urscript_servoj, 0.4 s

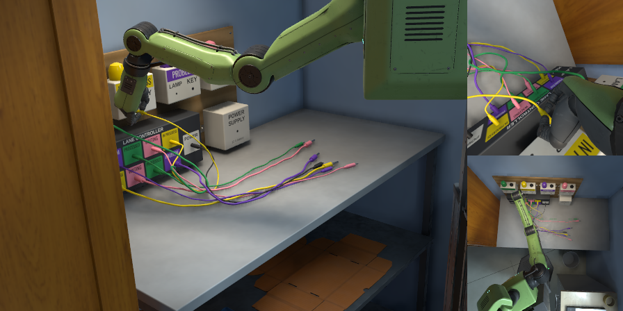R joints 54 12 55 -88 -87, 682 -349 1042, 14 -73 -67, 38 67 -64, 0, tips 18 35 107, 19 57 108, 7 44 65, -10 42 57. Torso joints 809. Base. Camera 154 993 1455, 20 -91 -36, -98 -19 -6
servoj([0.9357, 0.2125, 0.9675, -1.5389, -1.5203])
rq_move(255)
set_thumb([0.018, 0.035, 0.107])
set_index([0.019, 0.057, 0.108])
set_middle([0.007, 0.044, 0.065])
set_ring([-0.010, 0.042, 0.057])
set_torso([0.809])
set_base([0.000, 0.000, 0.0000])

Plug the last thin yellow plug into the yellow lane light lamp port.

servoj([0.9740, 0.2175, 0.8847, -1.4836, -1.5185])
set_thumb([0.018, 0.039, 0.105])
set_index([0.020, 0.052, 0.106])
set_base([0.000, 0.000, -0.0005])
